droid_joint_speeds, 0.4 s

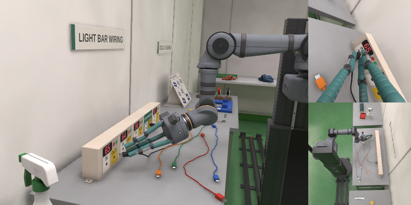R joints 23 64 84 97 -7 -80 112, 368 -608 87, 50 -77 -40, 22 -33 92, 20. Torso joints 815. Base. Camera 1197 -297 442, -94 -27 -21, -28 96 4

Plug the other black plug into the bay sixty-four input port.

[-0.31, 0.25, 0.02, 0.07, 0.79, -0.14, 0.05, 0.93, 0.000, 0.000, 0.000, 0.000]
